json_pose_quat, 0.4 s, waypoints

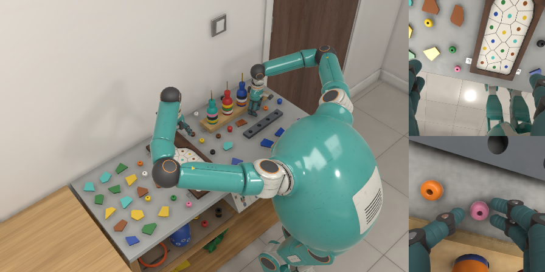R 485 -309 25, 0 0 -100, -19 98 0, 30, tips 0 -24 146, 12 24 146, -12 24 146. L 476 240 252, 0 0 -100, 0 -100 0, 126, tips 0 75 145, 12 -74 147, -12 -74 147. Base. Camera -371 991 1434, 48 -51 -71, -76 -65 -4
{"right": {"position": [0.485, -0.309, 0.025], "rotation": [0.000, 0.096, -0.995, -0.001], "gripper": 0.030, "thumb": [0.000, -0.024, 0.146], "index": [0.012, 0.024, 0.146], "middle": [-0.012, 0.024, 0.146]}, "left": {"position": [0.476, 0.240, 0.252], "rotation": [0.001, 1.000, 0.001, -0.001], "gripper": 0.126, "thumb": [0.000, 0.075, 0.145], "index": [0.012, -0.074, 0.147], "middle": [-0.012, -0.074, 0.147]}, "base": [0.000, 0.000, 0.000]}

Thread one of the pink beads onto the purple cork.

{"right": {"position": [0.485, -0.309, 0.017], "gripper": 0.015, "thumb": [0.000, -0.014, 0.146], "index": [0.012, 0.018, 0.146], "middle": [-0.012, 0.016, 0.147]}}
